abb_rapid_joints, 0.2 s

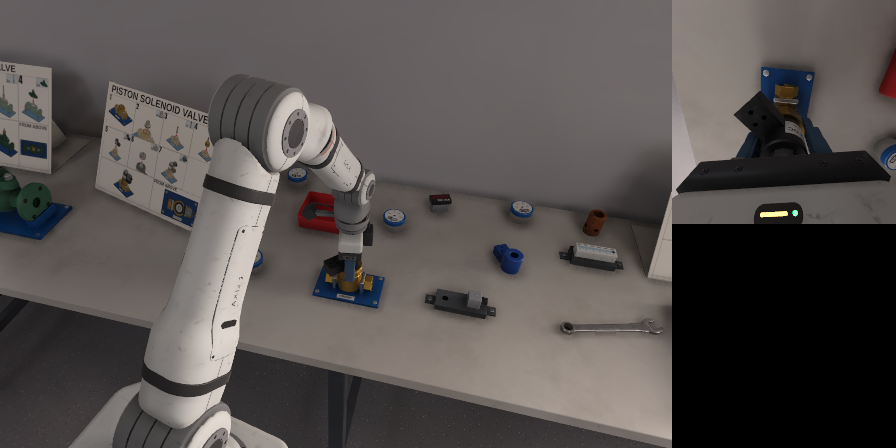R joints 4 32 109 0 39 66, 567 -32 72, 0 0 -100, 94 35 0, 52. Torso joints 537. Base. Camera -113 -298 849, 68 30 -67, 41 -91 1
MoveAbsJ [3.5,32.5,108.6,-0.2,38.9,66.2], vmax, fine, tool0;
g_MoveTo 52.0;
Set_torso [536.5];
Set_base [0.0,0.0,0.0];

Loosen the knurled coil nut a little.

MoveAbsJ [3.5,32.5,108.7,-0.2,38.9,77.3], vmax, fine, tool0;
g_MoveTo 47.1;
Set_base [0.2,0.0,0.0];
